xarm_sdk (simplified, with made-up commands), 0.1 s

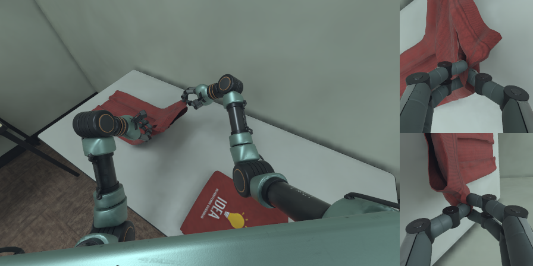R 669 0 208, 41 68 -60, 45 42 79, 0, tips 0 -4 141, 12 8 145, -12 7 144. L 519 161 206, 50 -30 -81, -83 -45 -34, 0, tips 0 6 142, 12 -7 144, -12 -7 145. Base. Head -6 54. Camera 126 -7 710, 58 -6 -81, -10 -100 0
right.set_servo_cartesian([668.6, 0.1, 207.9, 127.6, -7.8, 143.1])
right.set_gripper_position(0)
right.move_thumb(0.0, -4.0, 141.4)
right.move_index(11.5, 8.3, 144.7)
right.move_middle(-11.5, 7.2, 144.4)
left.set_servo_cartesian([519.2, 160.7, 206.0, -157.2, -28.5, -72.7])
left.set_gripper_position(0)
left.move_thumb(0.0, 6.4, 142.1)
left.move_index(11.5, -6.7, 144.3)
left.move_middle(-11.5, -7.5, 144.6)
base.move(0.0, 0.0, 0.0)
head.move(-5.7, 54.4)

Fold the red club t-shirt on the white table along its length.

right.set_servo_cartesian([660.2, -5.5, 226.5, 128.5, -9.6, 143.7])
right.move_thumb(0.0, 16.8, 128.4)
right.move_index(11.5, -10.2, 135.2)
right.move_middle(-11.5, -10.4, 135.0)
left.set_servo_cartesian([515.0, 158.5, 223.7, -155.2, -29.3, -72.1])
left.move_thumb(0.0, -15.2, 128.4)
left.move_index(11.5, 10.1, 135.7)
left.move_middle(-11.5, 11.4, 135.1)
base.move(0.0, -0.1, 0.0)
